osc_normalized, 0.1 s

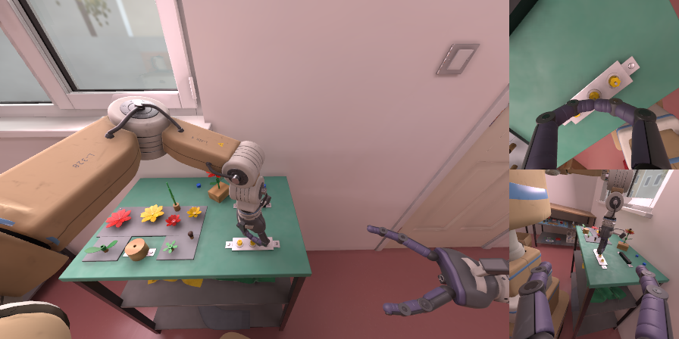R 356 -155 168, -8 97 -21, 97 12 19, 126, tips 0 -74 146, 0 74 147. L 388 143 29, 6 -2 -100, -28 -96 0, 0, tips 0 7 129, 0 -6 130. Base. Camera 112 30 531, 75 29 -60, 36 -93 0

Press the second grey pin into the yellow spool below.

[0.000, 0.000, 0.000, 0.000, 0.000, 0.000, -1.00, 0.000, 0.000, 0.000, 0.000, 0.000, 0.000, -0.002, 0.001, -0.005, 0.000, 0.000, 0.000, 1.00, 0.000, -0.025, -0.007, 0.000, 0.031, -0.019, 0.000, 0.000, 0.000]
